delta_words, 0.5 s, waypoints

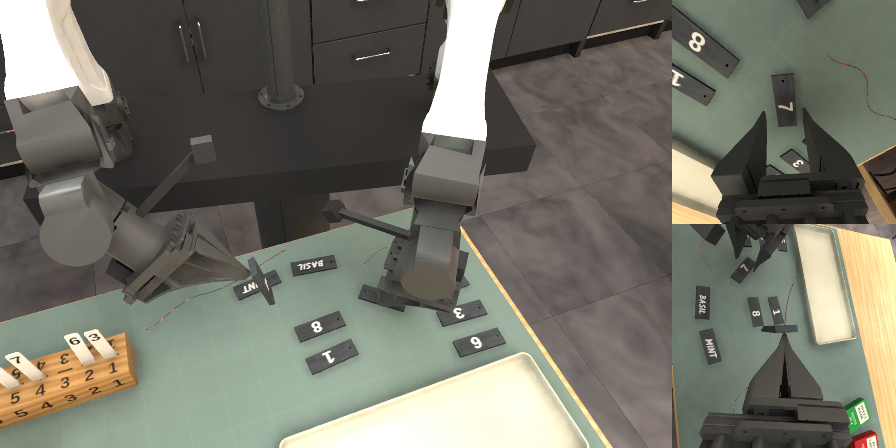R -112 495 356, 68 72 -15, 9 -28 -96, 0. L 71 634 423, -2 100 1, 34 -1 94, 42. Camera 666, 0 76 65, 100 0 0

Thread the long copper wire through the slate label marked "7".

R right 0 tipaway 0 L down 19 away 1 tipaway 0 open 1
